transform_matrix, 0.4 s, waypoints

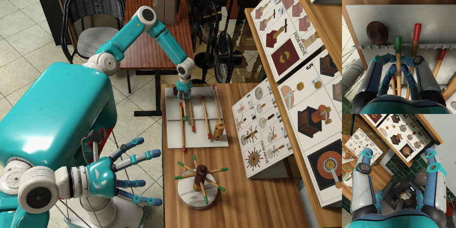R 421 -203 1489, 78 58 -24, 58 -81 -8, 126, tips 0 -73 123, 72 0 123, 0 72 123, -72 0 123. L 322 538 892, 0 0 -100, 42 91 0, 13, tips 0 13 123, 14 0 122, 0 -14 122, -13 0 122. Base. Camera 543 -461 2054, -17 59 -79, 95 31 2
right matrix: 0.236 0.577 0.782 0.421 0.076 -0.813 0.577 -0.203 0.969 -0.077 -0.236 1.489; gripper: 0.126; thumb: 0.000 -0.073 0.123; index: 0.072 0.000 0.123; middle: 0.000 0.072 0.123; ring: -0.072 0.000 0.123
left matrix: -0.910 0.415 0.003 0.322 0.415 0.910 0.001 0.538 -0.002 0.002 -1.000 0.892; gripper: 0.013; thumb: 0.000 0.013 0.123; index: 0.014 0.000 0.122; middle: 0.000 -0.014 0.122; ring: -0.013 0.000 0.122
base: 0.000 0.000 0.000

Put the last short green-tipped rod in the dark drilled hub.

left matrix: -0.778 0.517 0.356 0.418 0.585 0.803 0.113 0.443 -0.227 0.297 -0.928 0.960; gripper: 0.000; thumb: 0.000 -0.003 0.113; index: -0.008 0.000 0.109; middle: 0.000 0.007 0.110; ring: 0.006 0.000 0.110
